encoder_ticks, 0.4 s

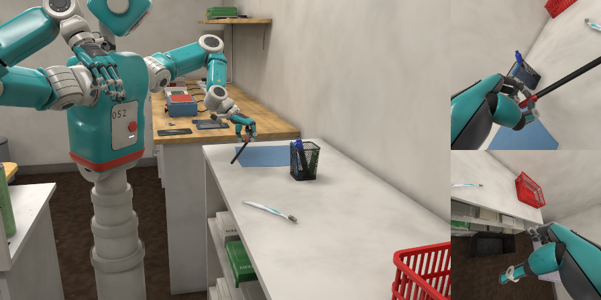R joints 130 76 -77 125 -85 98 -130, 289 -211 290, 0 0 -100, 100 0 0, 63, tips 10 -8 81, 14 69 82, 3 70 83, -8 70 80, -19 69 68. L joints -20 111 -6 139 9 -50 119, 328 235 90, 28 -7 -96, -93 -25 -25, 1, tips 11 -21 72, 13 -34 73, 4 -29 43, -6 -28 39, -14 -27 35. Torso joints 299. Camera 847 -656 409, -53 79 -32, 83 56 0
3526,2912,1170,3473,1078,3164,564,63,10,-8,81,14,69,82,3,70,83,-8,70,80,-19,69,68,1826,3310,1981,3627,2154,1481,3396,1,11,-21,72,13,-34,73,4,-29,43,-6,-28,39,-14,-27,35,299

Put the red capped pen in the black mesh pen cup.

3526,2913,1170,3473,1078,3164,564,63,10,-8,81,14,69,82,3,70,83,-8,70,80,-19,69,68,1980,3383,1881,3653,2088,1526,3320,0,12,-25,70,14,-30,70,4,-29,44,-7,-28,38,-14,-27,35,299
